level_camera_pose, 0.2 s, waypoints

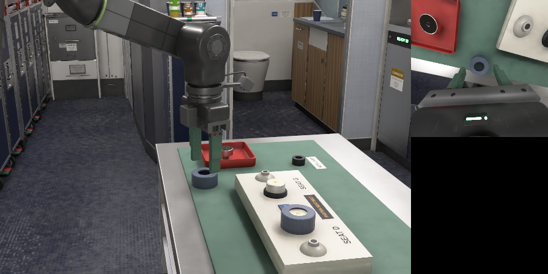R -3 359 918, 0 100 0, 48 0 -88, 65. Camera 416, 0 32 95, 100 1 0
R499590480500600500548500412065

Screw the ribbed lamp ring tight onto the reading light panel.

R499594480
